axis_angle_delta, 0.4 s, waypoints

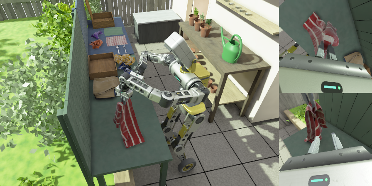R 449 -121 1114, 73 54 -42, 66 -73 18, 40. L 556 46 1139, 13 0 -99, 58 -81 8, 11. Base. Camera 777 1028 2112, -25 -71 -66, -94 35 -3

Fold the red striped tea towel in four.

right position: 1.5 2.5 0.8; rotation: -0.21 -0.83 0.52 17.0
left position: 0.3 0.2 0.1; rotation: -0.08 -0.07 0.99 5.6; gripper: 0.5
